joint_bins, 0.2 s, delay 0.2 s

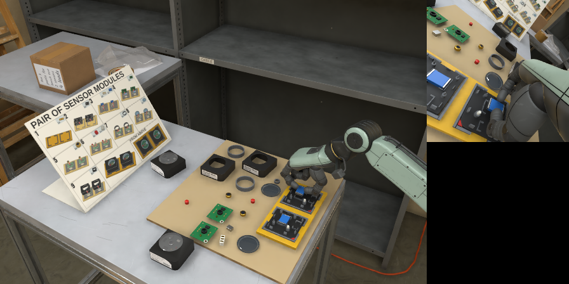R joints 30 -6 112 9 -69 -15, 501 -188 44, 3 -2 -100, 96 -28 3, 7, tips 22 37 129, 24 73 130, 8 54 76, -14 52 67. Torso joints 832. Base. Camera 416 696 829, 30 -76 -58, -94 -34 -3

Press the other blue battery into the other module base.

128 128 127 128 129 128 0 128 128 128 128 128 128 128 128 128 128 128 128 128 128 128 128
